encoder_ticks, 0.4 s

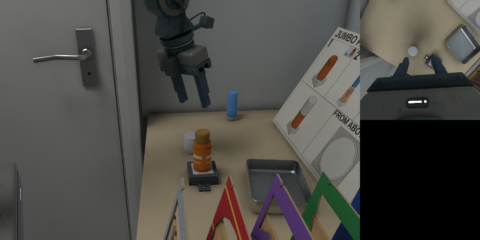R joints 6 14 11 106 -6 46 -14, 568 23 947, 26 -1 -97, 35 -93 10, 60. Torso joints 393. Camera 258 -633 1221, 35 84 -41, 92 -39 -2
2120,2209,2173,3250,1984,2568,1892,60,393

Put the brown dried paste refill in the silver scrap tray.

2170,2102,2103,3421,2025,2370,2050,60,393
